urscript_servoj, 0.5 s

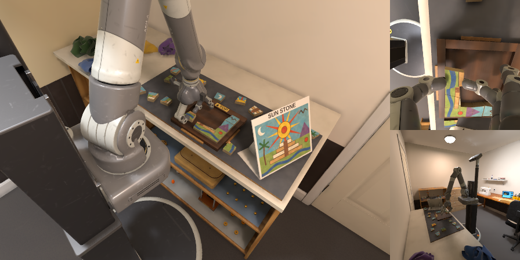R joints -23 21 -4 137 -2 22 1, 412 121 869, 5 1 -100, 99 15 5, 30, tips 0 -29 158, 30 102 174, 0 24 160, -30 99 175. Torso joints 764. Base. Camera -64 -411 1570, 46 49 -74, 75 -66 3
servoj([-0.3947, 0.3702, -0.0677, 2.3925, -0.0277, 0.3841, 0.0186])
rq_move(205)
set_thumb([0.000, -0.029, 0.158])
set_index([0.030, 0.102, 0.174])
set_middle([0.000, 0.024, 0.160])
set_ring([-0.030, 0.099, 0.175])
set_torso([0.764])
set_base([0.000, 0.000, 0.0000])

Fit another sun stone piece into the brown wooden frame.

servoj([-0.4026, 0.3887, -0.0912, 2.4090, -0.0096, 0.3446, 0.0680])
rq_move(230)
set_thumb([0.000, -0.026, 0.157])
set_index([0.030, 0.098, 0.175])
set_middle([0.000, 0.018, 0.158])
set_ring([-0.030, 0.095, 0.177])
set_base([0.000, 0.000, -0.0005])
